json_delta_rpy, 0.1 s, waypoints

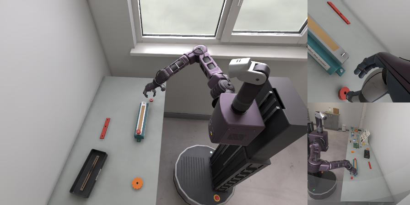R 477 -310 73, 0 0 -100, 100 10 0, 36, tips 13 15 105, 20 63 105, 6 64 105, -8 34 55, -18 33 50. Base. Camera 341 433 942, 10 -61 -78, -99 -10 -4

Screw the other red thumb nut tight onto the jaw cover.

{"arm": {"position": {"x": -0.8, "y": -10.9, "z": -21.1}, "rotation": {"roll": -0.4, "pitch": 0.0, "yaw": -0.4}, "thumb": {"thumb_x": 0.1, "thumb_y": 0.2, "thumb_z": 0.0}, "index": {"index_x": -0.1, "index_y": -0.3, "index_z": 0.0}, "middle": {"middle_x": -0.4, "middle_y": 0.2, "middle_z": -0.1}, "ring": {"ring_x": -0.1, "ring_y": -0.9, "ring_z": -0.6}, "little": {"little_x": 0.1, "little_y": 0.0, "little_z": 0.1}}, "base": {"forward": 0.1, "left": -0.1, "turn_left": 0.0}}
